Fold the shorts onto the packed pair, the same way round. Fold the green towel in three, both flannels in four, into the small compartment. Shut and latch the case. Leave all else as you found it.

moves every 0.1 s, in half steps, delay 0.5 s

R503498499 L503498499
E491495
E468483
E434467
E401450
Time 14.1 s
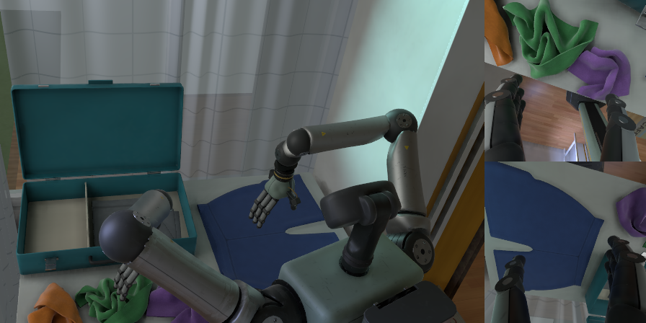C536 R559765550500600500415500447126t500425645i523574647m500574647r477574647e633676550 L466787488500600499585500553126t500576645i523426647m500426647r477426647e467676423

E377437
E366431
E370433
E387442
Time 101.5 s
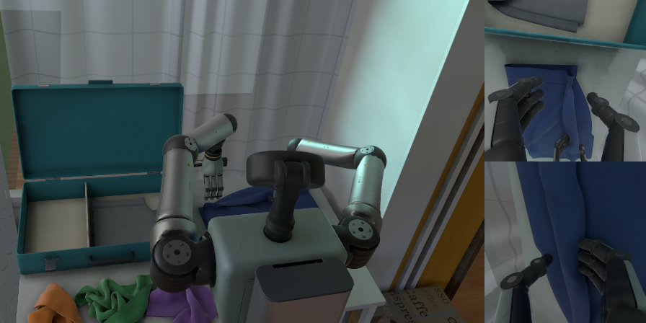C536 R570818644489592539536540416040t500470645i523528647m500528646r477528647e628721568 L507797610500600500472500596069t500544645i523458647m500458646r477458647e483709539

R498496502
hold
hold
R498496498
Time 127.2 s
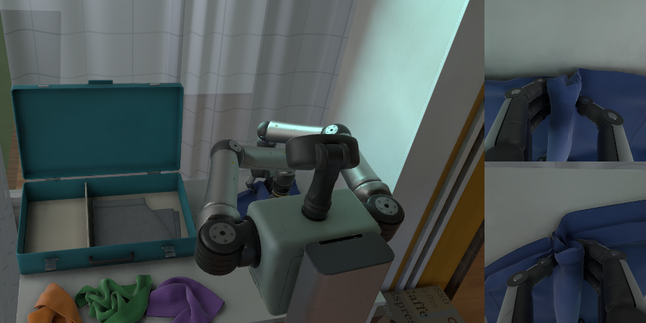C536 R556822646500600501594500534019t500483643i523520645m500520646r477519646e605721596 L570824599500600501404501471018t500516642i523481645m500481645r477481645e516721558

R503508496i500506501r500507501 Lt500509501i500497500m500493501r500492501
Rt500499501i500502501m500501501r500502501 L498506498t500502501m500498501r500497501
Rt500510499i500496500m500495500r500495500 Lt500491499i500505499m500505500r500504500
Rt500521494i500490498m500489498r500489498 Lt500479495i500511498m500511498r500510498
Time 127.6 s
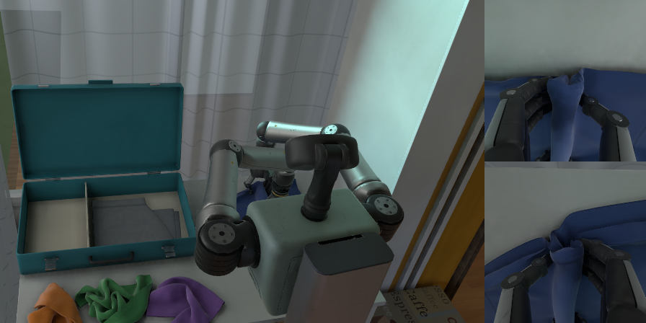C536 R556822646500600501594500535037t500472644i523527646m500527646r477526646e605721596 L569824599500600501405500470036t500527644i523472646m500474646r477474645e516721558

R503506496t500530490i500485497m500485497r500485497 Lt500471490i500516497m500516497r500515497
R501506496t500526490i500485497m500485497r500485497 Lt500474490i500515497m500515497r500515497
Rt500515495 Lt500484494i500511498m500512498r500511498
R497504495t500504500i500493500m500494500r500494500 Lt500494500i500506500m500507500r500507500
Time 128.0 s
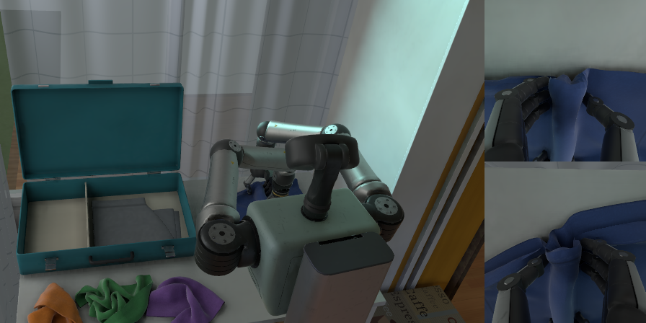C536 R556822646500600501594500535048t500466645i523532646m500532646r477532646e605721596 L570824599500600501404500470048t500534644i523467646m500468646r477469646e516721558

Rt500497503i500498501m500497500r500498501 L497504495t500502503i500502501m500504501r500503501
R499506496t500495504i500500502m500498501r500500501 Lt500504504i500500501m500502501r500500502
Rt500495504r500501501 L497506495t500505504i500500501m500501501
Rt500495503i500501501m500499501 Lt500505503i500499501r500499501
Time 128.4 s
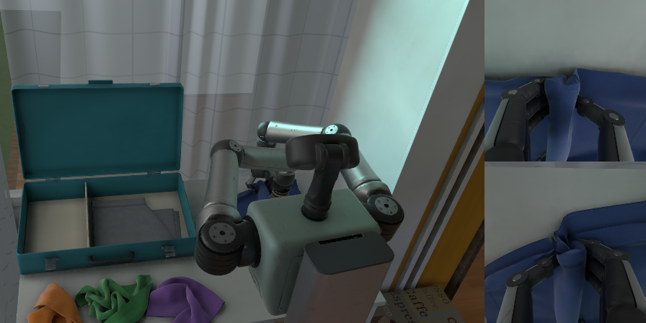C536 R557822646500600500594500535012t500489639i523520644m500519644r477519644e605721596 L570824599500600501404500471013t500511638i523481644m500481644r477481643e516721558

Rt500493503i500503501m500501501r500503501 L497508495t500507503i500498501m500499501r500497501
Rt500491503i500504501m500503501r500505501 Lt500509503i500496502m500496502r500495502
Rt500490503i500505502m500503501r500505502 Lt500510503i500495501m500495502r500494502
Rt500490503i500505502m500504502r500505502 L497506495t500510503i500495501m500495502r500493502
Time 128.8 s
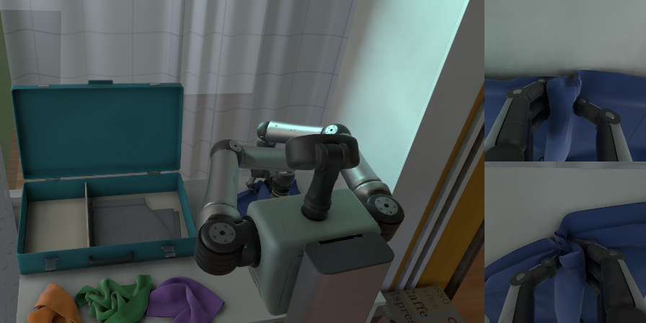C536 R556822646500600501594500535009t500491639i523516644m500518645r477515645e605721596 L570824599500600501404500471008t500509639i523484645m500484645r477485644e516721558

Rt500491503i500505502r500505502 Lt500509502i500495501m500495502r500493502
R501508496t500497501i500502501m500502501r500502501 Lt500503502i500500501m500499502r500497502
Rt500503500i500499500m500499500r500499500 Lt500499500i500501500m500500501r500499501
R503508496t500507498i500497499m500497499r500497499 Lt500492498i500505499m500503499r500502500
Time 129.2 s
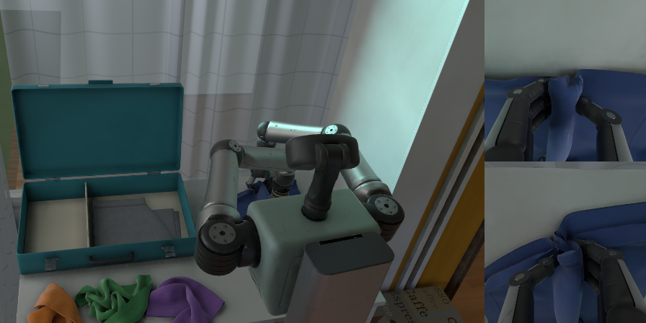C536 R556822646500600501594500535016t500485643i523517645m500518646r477517645e605721596 L570824599500600501404500470014t500515643i523483646m500483645r477484645e516721558

Rt500509497i500496499m500496499r500496499 L499506496t500487496i500507498m500505499r500505499
Rt500514495i500493498m500493498r500493498 Lt500482493i500510497m500509498r500508498
R501506496t500516493i500491497m500491497r500491497 Lt500483493i500510497m500509498r500509498
Rt500519491i500489497m500488497r500489497 Lt500482491i500511496m500511496r500511496
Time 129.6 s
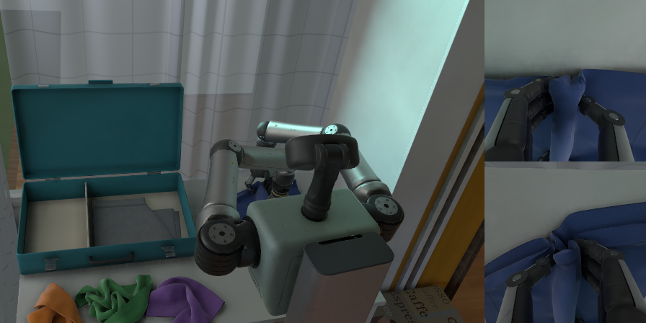C536 R556822646500600501594500535023t500479644i523519646m500520646r477519646e605721596 L569824599500600501405500470023t500521644i523479647m500481646r477481646e516721558

Rt500517492i500490497m500488497r500490497 L499506496t500485493i500509497m500510497r500509497
Rt500517491i500490497r500490497 Lt500483491i500509497m500512496r500510497
R499506496t500517491i500490497m500488496 Lt500482490i500509497
Rt500518491r500490497 Li500509497m500512496
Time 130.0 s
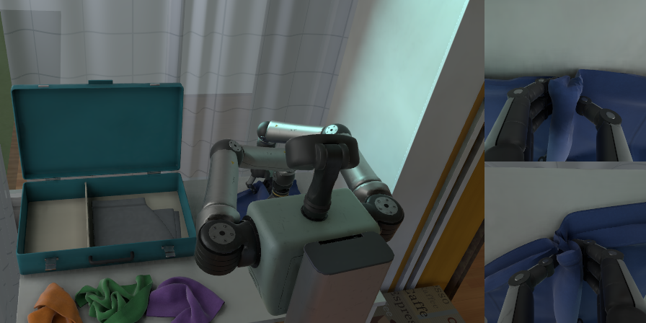C536 R556822646500600500594500535013t500487642i523516645m500517645r477516645e605721596 L570824599500600501404500471010t500512642i523485645m500485645r477485645e516721558

Lr500509497
R498508498m500488496 Lm500513496
Rt500518490i500490496m500487496r500489496
Rt500519490
Lt500481490i500509496r500509496
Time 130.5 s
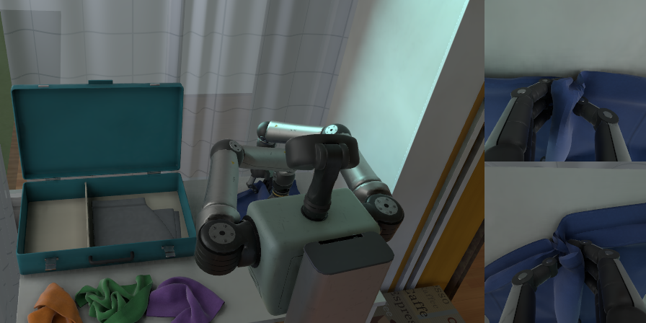C536 R556822646500600500594500535005t500491641i523511644m500514645r477511645e605721596 L570824599500600501404500470005t500509641i523489644m500486645r477490644e516721558

R501506496i500489496 L497508495
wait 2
Rm500487495
L499506496r500509497
R498500498e494502499 L499500496e504500501
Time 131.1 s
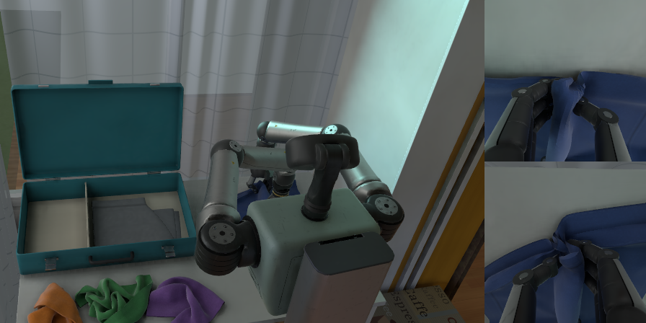C536 R556822646500600500594500535005t500492642i523511645m500514645r477511645e605721596 L570824599500600501404500471005t500509641i523490644m500487645r477490645e516721558

R498486498e494488499 L499486496e504484501
R501468496r500489496e494472499 L499468496r500510496e502470500
R501448496e496458499 L499450496i500509497m500514495e500458500
R499444496t500520489m500486495e494458499 L499446496i500509497e500456500
R498448498i500490496e492460499 L499448496t500481490e500456500
R500458498e492464499 L499458496r500510496e502462500
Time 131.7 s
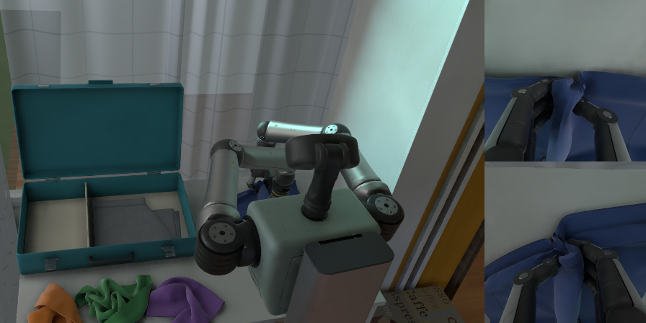C536 R556822646500600500594500535005t500492642i523510645m500514645r477511645e605720596 L570824599500600500404500471005t500508641i523490644m500486645r477490645e516721558

R500460498r500489495e492466499 L498462498e504464501
R498456498e492464499 L498456498t500481489i500509496m500515495e504460501
R499452496i500489496e492462499 L501452496e502458500
R499454496e492464499 L501456496r500510496e502460500
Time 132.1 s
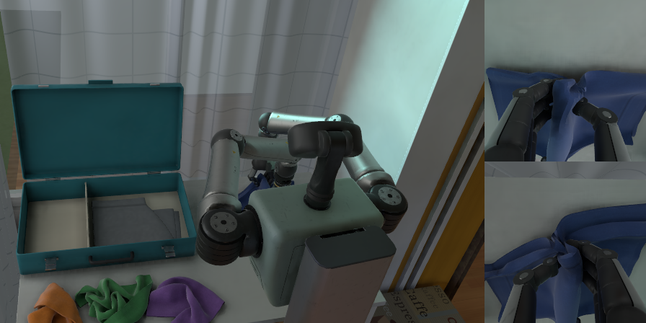C536 R556811646500600500594500535005t500492642i523510645m500514646r477510645e606711596 L570813599500600500404500470005t500508641i523491644m500486646r477490645e516712558

R501462496e490468498 L499462496e504466501
R500474498e488476498 L498474498t500480489e506470501
R500486498 L498488498e504486501
Lm500516494
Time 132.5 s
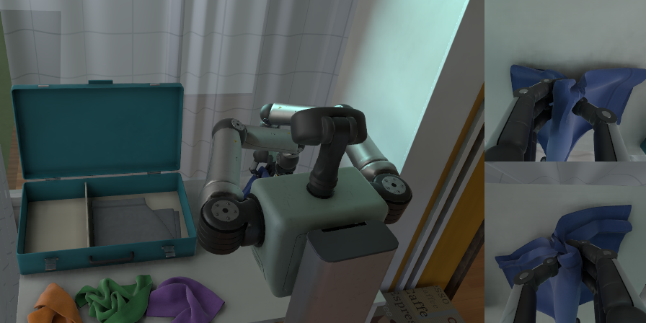C536 R556803646500600500594500535005t500492642i523509645m500514646r477510645e606702596 L570804599500600500404500470005t500508642i523491644m500486646r477491645e516703558

Li500510496
hold
R499496496 Lr500511495
E502499
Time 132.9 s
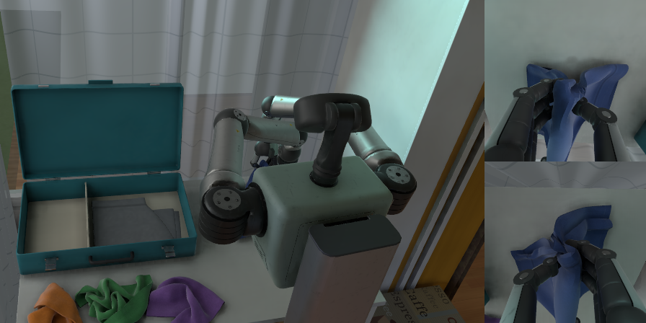C536 R556796646500600500594500535005t500492642i523509645m500514646r477510645e605694596 L570798599500600500404500471005t500508642i523491644m500486646r477491645e516694558

E517496
E545491
E580484
E611477
E632473
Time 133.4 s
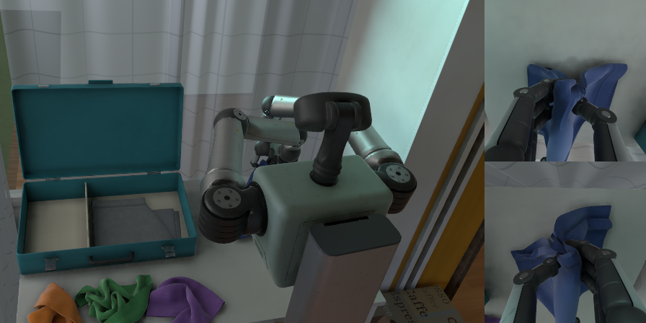C536 R556796646500600500594500535005t500492642i523509645m500514646r477510645e606694596 L570798599500600500404500471005t500508642i523492644m500486646r477491645e516694558

E640471
E633472
E613477
E581483
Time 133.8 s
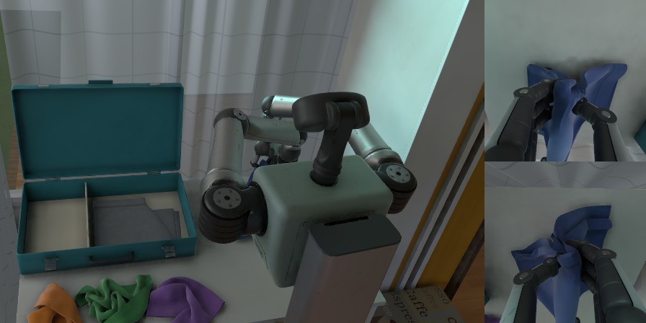C536 R556796646500600500594500535005t500492642i523509645m500514646r477510645e605694596 L570798599500600500404500470005t500508642i523492644m500486646r477491645e516694558

hold
hold
hold
hold
